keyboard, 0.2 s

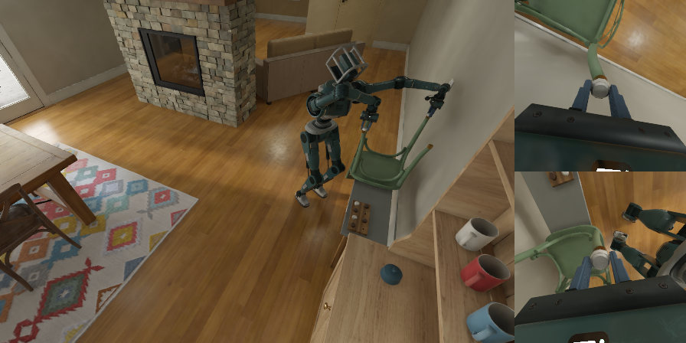R 774 954 1461, 0 100 0, -90 0 44, 34. L 1340 953 1654, 0 100 0, 23 0 97, 33. Base. Camera 2033, 0 69 73, 100 0 0

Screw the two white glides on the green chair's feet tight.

R> e8 z10 L> e8 z12
